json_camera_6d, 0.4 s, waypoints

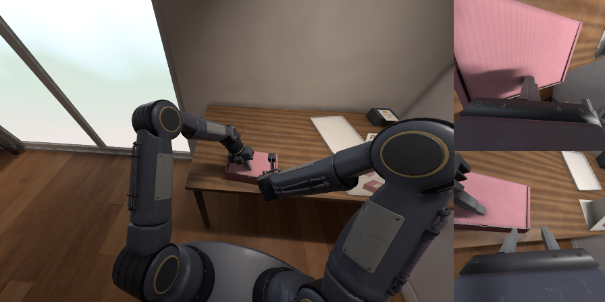R 207 111 699, 35 2 94, 93 -14 -34, 49. L 108 81 796, 48 67 56, 84 -19 -50, 0. Base. Head 11 49. Camera 742, 0 -65 -76
{"right": {"position": [0.207, 0.111, 0.699], "rotation": [-0.121, -0.990, 0.066, 0.931, -0.136, -0.339], "gripper": 0.049}, "left": {"position": [0.108, 0.081, 0.796], "rotation": [0.227, -0.719, 0.657, 0.845, -0.190, -0.501], "gripper": 0.000}, "base": [0.000, 0.000, 0.000], "head": [0.196, 0.856]}

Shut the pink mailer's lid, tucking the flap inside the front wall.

{"right": {"position": [0.245, 0.075, 0.698], "rotation": [-0.310, -0.925, 0.221, 0.798, -0.379, -0.468], "gripper": 0.028}, "left": {"position": [0.090, 0.048, 0.774], "rotation": [0.219, -0.714, 0.665, 0.856, -0.186, -0.483], "gripper": 0.000}, "base": [0.000, 0.000, 0.000], "head": [0.194, 0.856]}
